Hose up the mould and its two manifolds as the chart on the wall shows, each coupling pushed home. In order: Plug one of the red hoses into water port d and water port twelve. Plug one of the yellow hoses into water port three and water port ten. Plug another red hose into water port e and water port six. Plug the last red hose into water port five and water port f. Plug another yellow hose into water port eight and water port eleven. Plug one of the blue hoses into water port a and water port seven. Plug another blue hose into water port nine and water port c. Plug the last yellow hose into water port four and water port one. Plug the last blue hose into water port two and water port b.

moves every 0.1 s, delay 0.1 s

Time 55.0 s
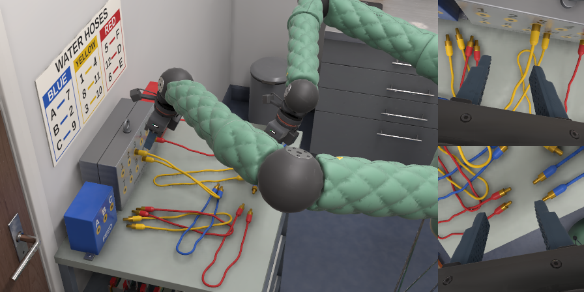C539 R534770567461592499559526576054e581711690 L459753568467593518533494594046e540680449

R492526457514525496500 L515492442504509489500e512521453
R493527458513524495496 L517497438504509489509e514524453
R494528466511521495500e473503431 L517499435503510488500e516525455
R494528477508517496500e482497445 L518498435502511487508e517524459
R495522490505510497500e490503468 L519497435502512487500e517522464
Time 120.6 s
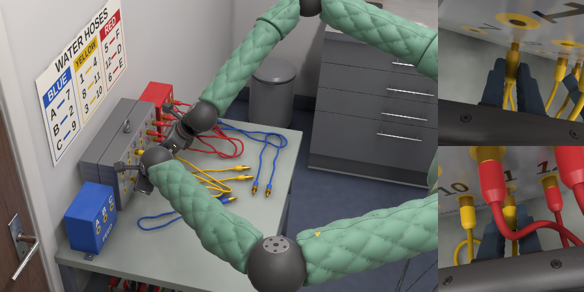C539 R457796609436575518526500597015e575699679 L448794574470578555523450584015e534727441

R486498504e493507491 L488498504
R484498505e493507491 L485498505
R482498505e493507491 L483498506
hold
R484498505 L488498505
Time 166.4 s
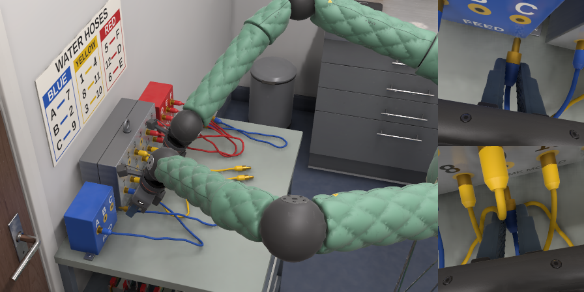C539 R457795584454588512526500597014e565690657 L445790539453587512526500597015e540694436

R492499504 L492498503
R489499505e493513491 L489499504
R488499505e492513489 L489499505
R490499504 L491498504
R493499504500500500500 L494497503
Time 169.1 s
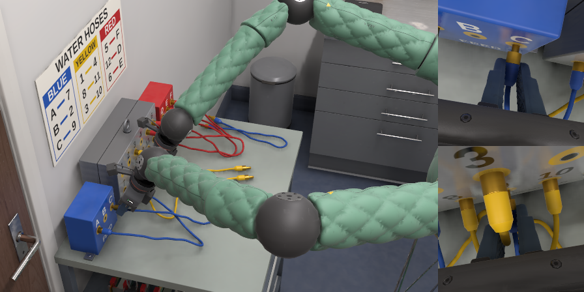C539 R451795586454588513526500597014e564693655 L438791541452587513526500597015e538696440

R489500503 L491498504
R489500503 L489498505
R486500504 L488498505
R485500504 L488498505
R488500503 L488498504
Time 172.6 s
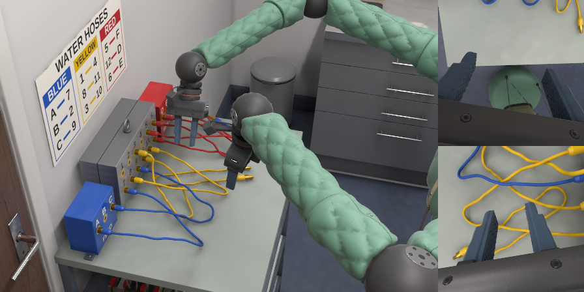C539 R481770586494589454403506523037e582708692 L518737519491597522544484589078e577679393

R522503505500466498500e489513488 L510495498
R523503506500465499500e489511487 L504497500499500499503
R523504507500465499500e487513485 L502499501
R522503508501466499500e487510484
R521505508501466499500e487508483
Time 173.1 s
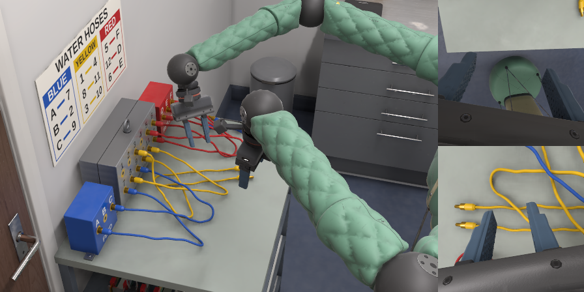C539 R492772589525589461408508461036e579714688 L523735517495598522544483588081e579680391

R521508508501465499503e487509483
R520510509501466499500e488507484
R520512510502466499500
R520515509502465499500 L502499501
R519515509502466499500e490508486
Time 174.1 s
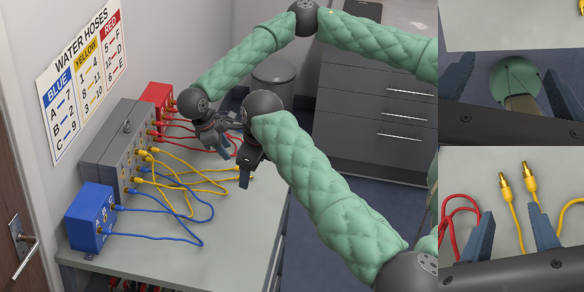C539 R511786597546588511498513401039e574718681 L523735517495598522544483588081e579679391

R507510503e497495495
R504504502e497500496
Re496502494
hold
hold
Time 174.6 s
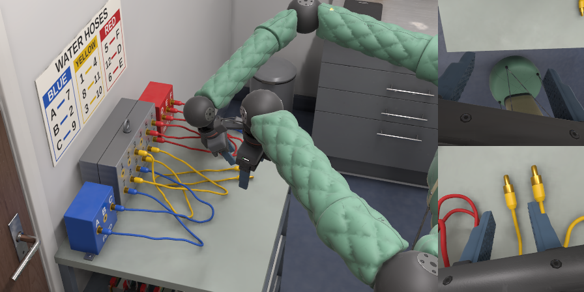C539 R515792599544588516509514401039e574715682 L523735517495598521544483588081e579679391

hold
hold
R501499502
R501499503
hold
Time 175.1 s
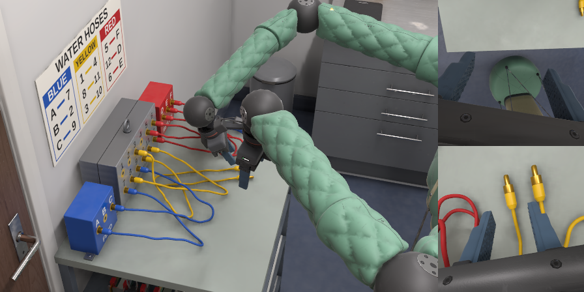C539 R515792599544588516509514401039e574715682 L523735517495598521544483588081e579680391

hold
R506507502500499500495
R511516504500499501489
R514523506
R515526506500501500500
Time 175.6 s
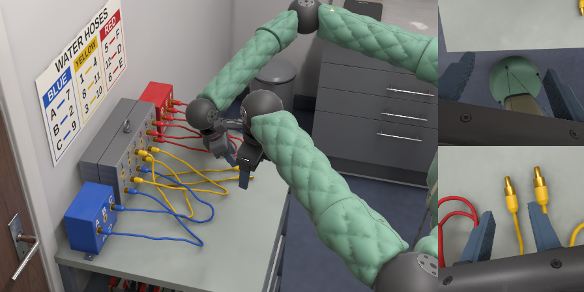C539 R517796600544588516510514401033e575717683 L523735517495598522544483588081e579680391

R513522505
R508513503e499508499
R504505502
hold
hold
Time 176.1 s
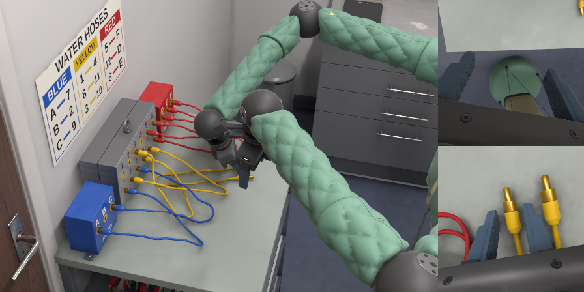C539 R522805602544588516509514401028e577721686 L523735517495598521544483588081e579679391

R501499501500500500472
hold
hold
hold
hold
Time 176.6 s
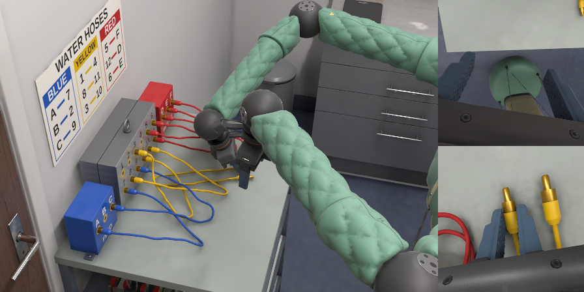C539 R522806602544588516509514401015e577721686 L523735517495598521544483588081e579679391

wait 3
R501493501
R501486501
R501475500
R502464500e499484497
R502449501e501478499
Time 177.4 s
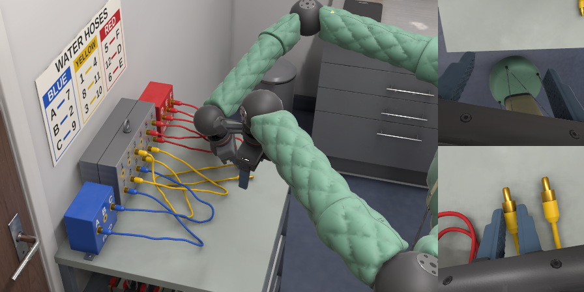C539 R522800602544588516509514401014e577719687 L523735517495598521544483588081e579679391

R501438500e502474499
R502433500500504498500e502474498
R502431499500509496500e502473496
R503432497499518492500e502476496
R503433495498526488500e503484499
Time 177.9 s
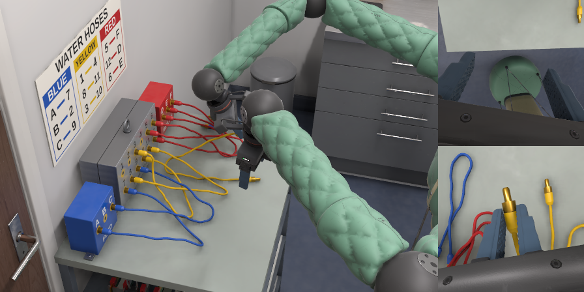C539 R522768601547587513503514401014e580703688 L523735517495598521544483588081e579679391

R503435494495533486500e506488504
R502437493493539486500e511491511
R500441492493541489500e516491516
R498444492494541493500e521487519
R495447492496541498500e527483522
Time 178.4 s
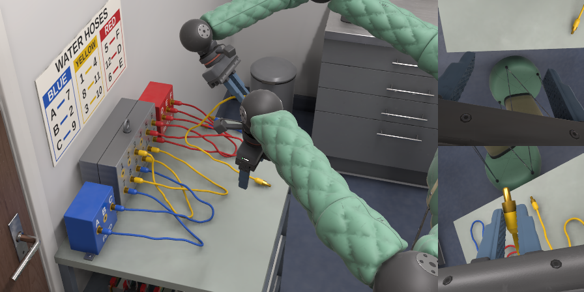C539 R522735598561574471446511416014e588694694 L523735517495598521544483588081e579679391

R493450492499542502500e527493524
R492452494502543504500
R491453496503543504500
R491453497504542504500e530465510
R491453498505541503500e530456503 L501499501
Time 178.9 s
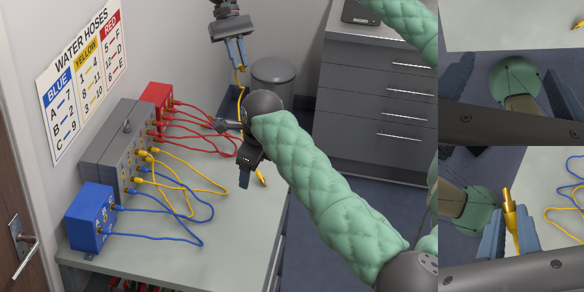C539 R518708594520575437403508478014e605684707 L523735517495598522544483588081e579680390

R491449498504541502500e529451496 L500502506499500498500
R492448499503540502500e527450489 L499506512497498496500
R492444500502538502500e525448483 L497511522495496492500
R492441501500536502500e524447478 L496515532493494489503
R492438502500535503500e523445472 L495521542491493486500
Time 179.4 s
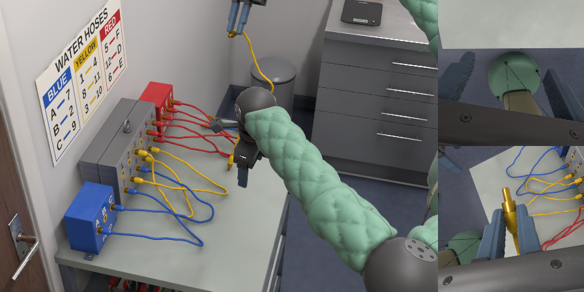C539 R513681592471579445414504551014e624656705 L522738522501598518541484590081e573677397

R493437501500534503500e523445465 L494524548491492483500
R495442501500532503500e521448461 L494524549491491482500
R495452500500530503500e517454459 L495524548492491482500
R496472498500524503500 L495524549493491481500
R495498497501517502500e496485479 L494523548494490481503e462522565
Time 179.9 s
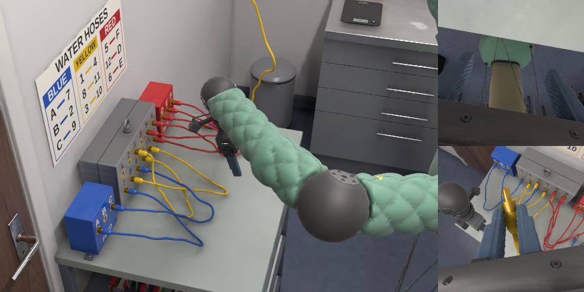C539 R508651593441576472458501591014e638627687 L519751547530595503522489597084e551672431

R495523497500509501500e488499491 L493523550494490481500e466527564
R496540497500504500500e486506498 L493523552495490480500e469533563
R499547500e480517509 L494523551497490480500e473539558
R502546499e477524515 L495521551497489480503e476543557
R503541499 L495519547498489481500e480544553
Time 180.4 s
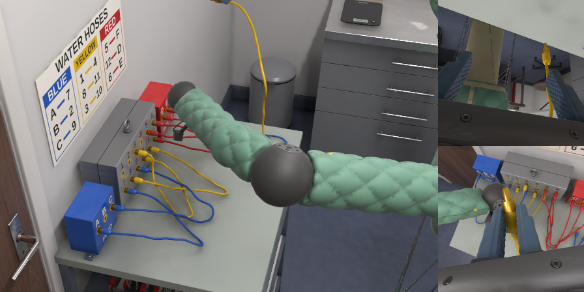C539 R505664591436575483474500597014e637625684 L514764574563578503501495600087e535686462

R503534498 L496516540499491484500e485543545
R503524497 L497511529500493488500e490535535
R503515497 L498508519501495492500e494527525
R502506498 L499503509501497496500
hold
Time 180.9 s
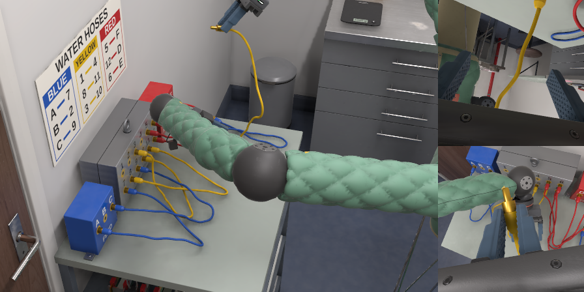C539 R506681591436575483474500596014e634630687 L512773594580558512485500599090e528702481

hold
hold
hold
hold
R501499497 L501499498
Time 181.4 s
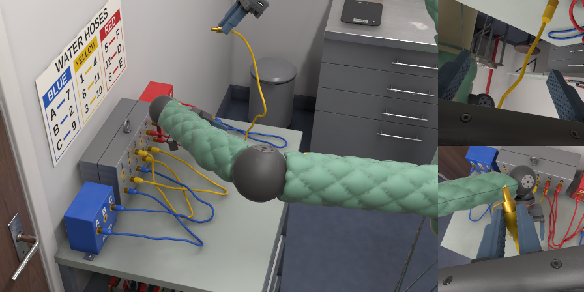C539 R506682592436575483474500597014e634630687 L512773595581557513485500599090e528703482

R501499496 L500499497
R501498496
hold
hold
hold
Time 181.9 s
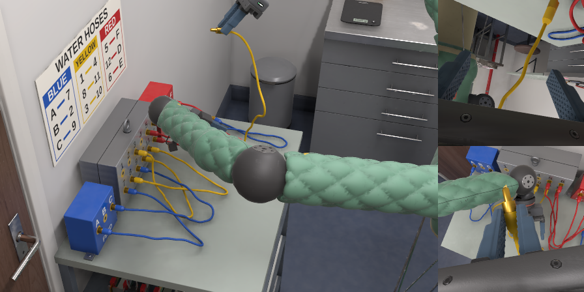C539 R505682591436575483474500597014e633630687 L511773594581557513485500599090e528703482

L502504501502498500492
L502511505504496501472
L502522510508493502500
L503529514511490502478e496530495
L504534516511489502500e498533491
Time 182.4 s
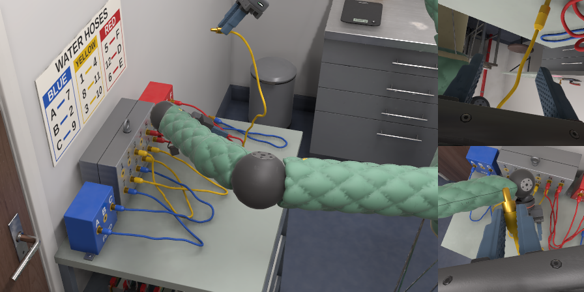C539 R506682591436575483474500597014e633630687 L512778597579557521479494598062e528708479

L507531516510490503496e498531494
L512527515507493502500e499527498
L516521513504495501500e499520503
L518516512502498501500
L517512510
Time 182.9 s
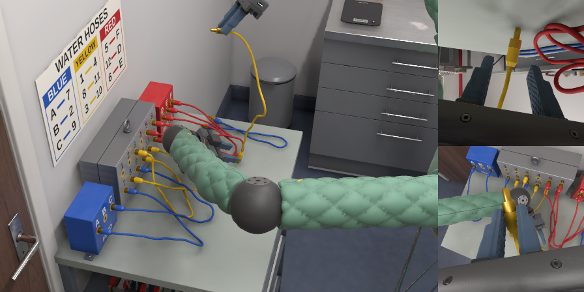C539 R505682591436575483474500597014e633630687 L517795605573555541465479591040e527719475

L514509507
L510506504
hold
L502499500
L501498499500500500460
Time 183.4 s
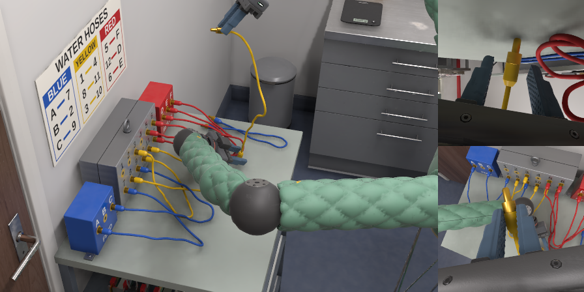C539 R505682591436575483474500597014e633630687 L522800609573555541465478591040e527722477

hold
hold
hold
hold
hold
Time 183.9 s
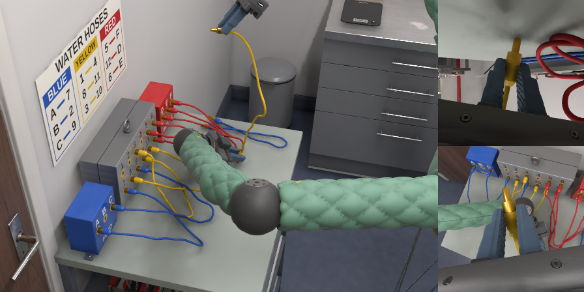C539 R506682591436575483474500597014e633630687 L523800609573555541465478591015e527722477

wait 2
L501492499500500502500
L500483498499500503500
L499471497497501506500e501476504
L498461495496502509500e502463506
L491456490495503514500e505454503
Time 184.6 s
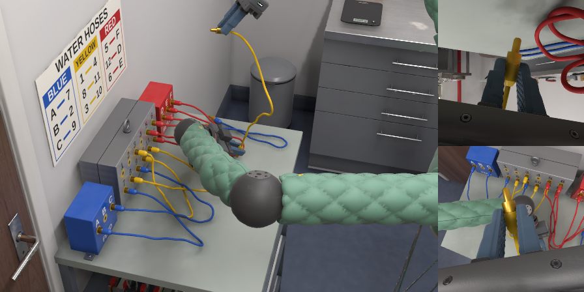C539 R505682591436575483474500597014e633630687 L522791609569561539467478592015e527715476

R501500499 L482456483494504518500e508451501
R500506500500501500500 L472461473493505521500e510451499
R498515502499503499500 L463470465492506524500e512454496
R496530504498505497500 L455477460493506527500e513459492
R495544507497507496500 L453483458494507528500e513466490
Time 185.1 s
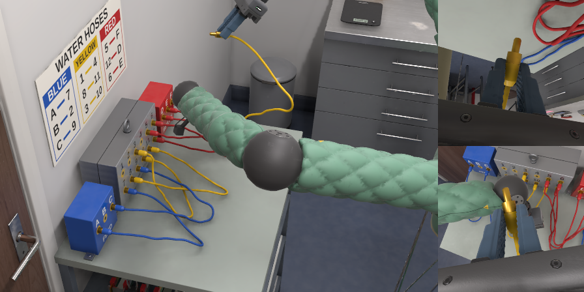C539 R505685592436575483476501597014e633630687 L510773598548584527481480596015e533686472

R493556510496509495500e473520503 L450487457495507529500e513470487
R492560511496510495500e466532510 L451491458497507529500e513475485
R489564510496510495500e462533506 L450496457498507530500e511485479
R485564507495510495500e463527497 L449501458499507531500e505503471
R479560502495510496500e459524489 L451505460501508530500e501518466
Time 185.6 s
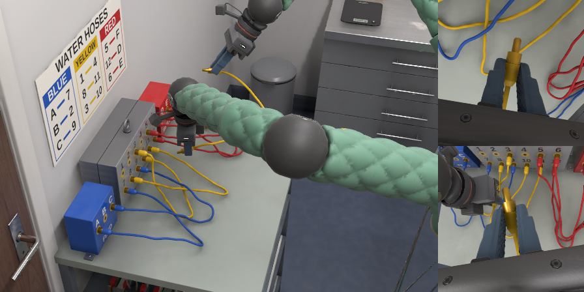C539 R499719598441580488494510599014e621640690 L481768574496598517506483598015e541669462

R472559498495510496500e454526484 L453510463502508528500e498528466
R467558493495509496500e450529479 L457515472503506523500e493538473
R464555493496509497500e450532477 L463518484503504517500e490539486
R463553494496508497500e451535476 L471518495502503511500
R463552494495508497500 L478516502501502507500
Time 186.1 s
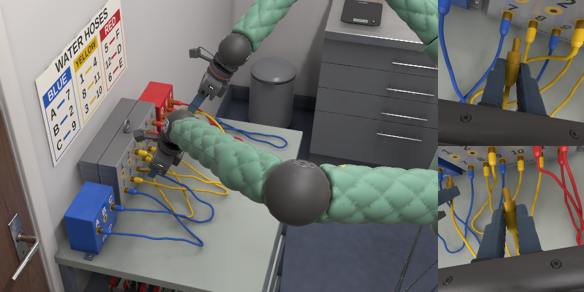C539 R482751596446583491513519597014e601652682 L457775560459588523524486596015e541680445

R466546496495507498500e458555491 L487512505
R468541499496506499500e462571503 L493508504500500502500
R471533503497504500500e470562503
R476524505498503500500 L500499501
R483514504
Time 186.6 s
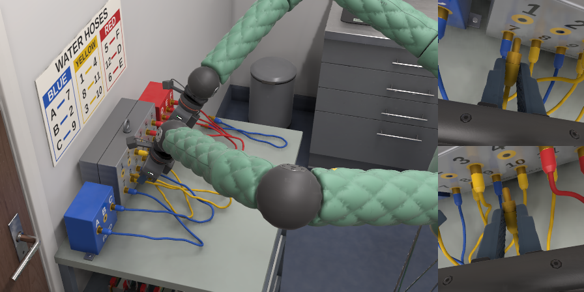C539 R464774595448585490524525594014e582677678 L451780561455586524525486596015e539685447

R489508503
R495502502
R499500501
hold
hold
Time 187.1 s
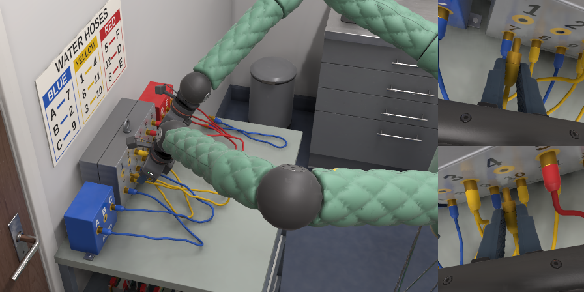C539 R459778596448585491525525594014e579683677 L451780561455586524525486596015e539685447

hold
hold
R502498501 L502498501
R503498502 L502498502
R502498502 L502498502
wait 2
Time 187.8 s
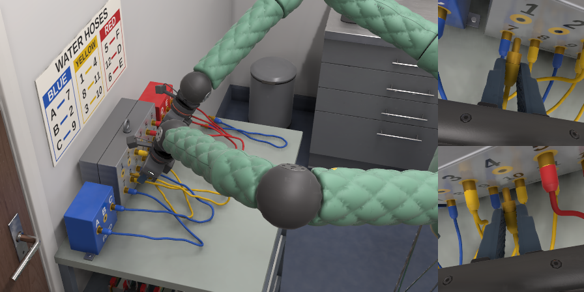C539 R459778596448585491525526594014e579683677 L451780561455586524525486596015e539685447

R497498502 L497498501
R492498503 L492498503
R489499504 L489498504
R489500503e490513491 L489499504
R491498503e491510491 L490498503500500500500
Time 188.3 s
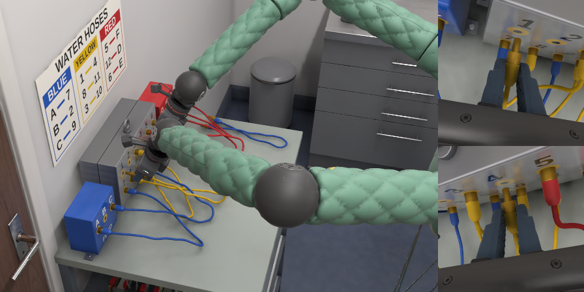C539 R455778597448585491525526593014e578684677 L447780562455586524525486596015e538686449

R494497502 L494497502
R497497502 L497496502
hold
hold
R496497502 L497497502
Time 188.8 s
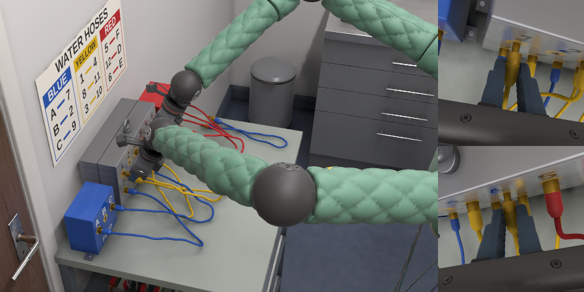C539 R453778598449585491525525594015e577685675 L445780563456586524525486596015e537688451

R493497503 L493497503
R490497504 L490497504
R489497504 L490497504
R487498504 L487497504
R487498504 L486497505
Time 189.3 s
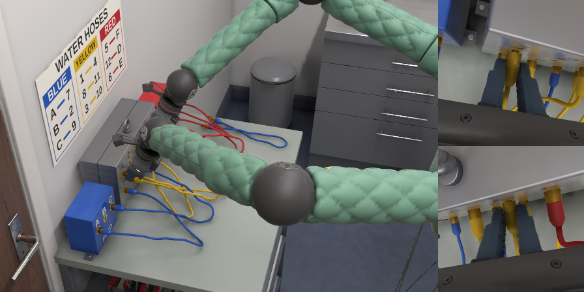C539 R451778598450586490525525594015e575687674 L443780563457587524525486596015e536689453

R488498504
hold
R488498504
hold
R489498504 L490497504
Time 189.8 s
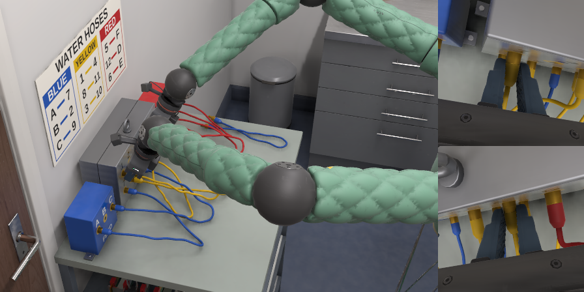C539 R451778598451587490525525594015e575689674 L442780564458588523525487596015e535691454

R496498502500501503500 L497498502501500502500
R503498500500500501500e499499498 L503498500500500501500
R504498500 L505498500500500500500
R504498500500500500515 L505498500500500500515
hold
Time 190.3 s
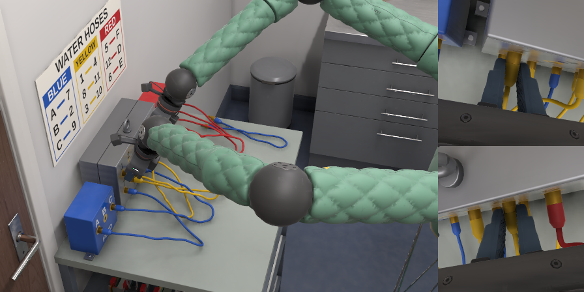C539 R451778598451586490525525594015e575687674 L442780564458588523525486596015e535689453

hold
hold
R503496501
R505493501 L504494499
R507489501 L506489498e499500504
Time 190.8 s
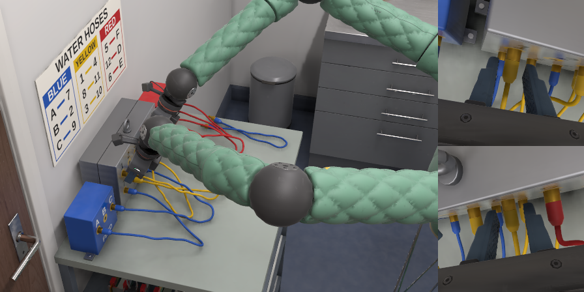C539 R451778599451587490525525594030e576686675 L443780563458588523525486596030e536689452

R512482503 L510480495
R517476506 L515472493500500500503
R525475512501501501500e512489511 L522463492500501499500
R531479520502502501503e517488517 L528458490499502498506
R537487529502503501500e522491524 L536457489499503496500
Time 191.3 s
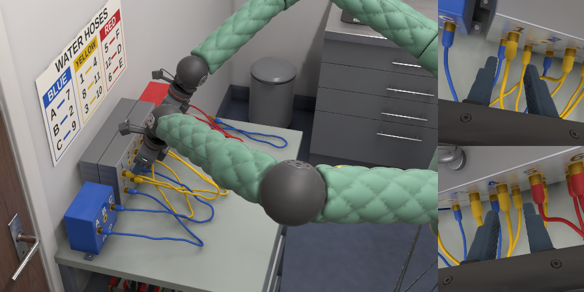C539 R460768602450586491525524594030e582680680 L451766560459588524526486596039e540682446

R540496537502503501503e525495528 L542460489499503495507
R544503543502504501500e529511539 L550465487499504494500
R545505544503504501500e531520543 L556471485498505493509
R545508545503504501500e532518539 L560478484498506492500
R544507542503504501503e534513534 L563482483498507492508e515497475
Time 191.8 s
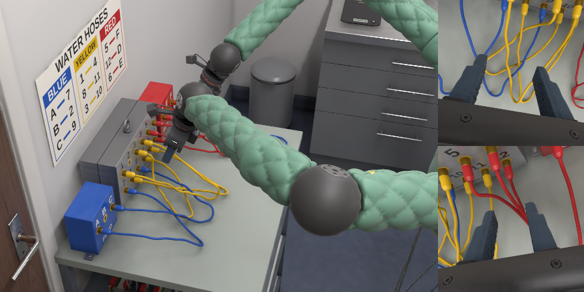C539 R482768623448585498531521593034e600678700 L475748552469592525531486594055e551672431

R545508542503504501500e536525538 L564483481498507491500e516498475
R544509541503503501500 L563484481498506491509e516498477
R544512543503504501500 L564484482498506492500e517499476
R543513542503504501500e540532533 L564484482498506492506e517500478
R538514538503503501500e537537529 L557485483497506492500e513501483
